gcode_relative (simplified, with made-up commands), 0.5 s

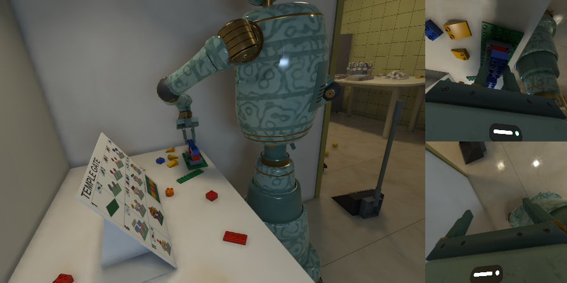R 25 -335 732, -33 -30 -89, -62 78 -3, 110. L 409 104 845, -29 24 -93, -63 -78 -1, 30. Base. Camera -289 874 1240, 54 -75 -37, -83 -56 -8

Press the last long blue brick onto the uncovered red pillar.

T2 G91 G1 X-0.2 Y-0.4 Z10.6 A0.1 B0.1 C0.0 S47.4
